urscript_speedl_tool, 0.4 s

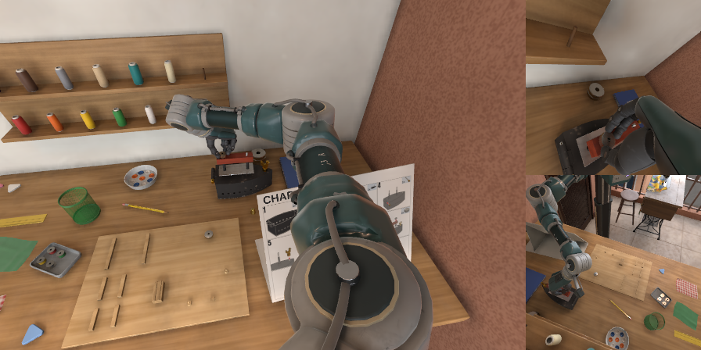R -132 525 631, 0 100 0, 70 0 71, 18, tips 16 31 124, 24 65 125, 6 63 124, -10 43 56, -22 42 51. Base. Head -60 45. Camera 703, 0 71 71, 100 0 0

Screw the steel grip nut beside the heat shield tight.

speedl(in_tool([0.000, 0.000, 0.000, 0.00, 0.00, 0.06]), a=5)
rq_move(246)
set_thumb([-0.002, -0.015, 0.004])
set_index([0.003, 0.008, 0.002])
set_middle([0.000, 0.004, 0.002])
set_ring([0.000, 0.000, 0.000])
set_little([0.000, 0.000, 0.000])
set_base([0.000, 0.000, 0.000])
set_head([0.00, 0.00])
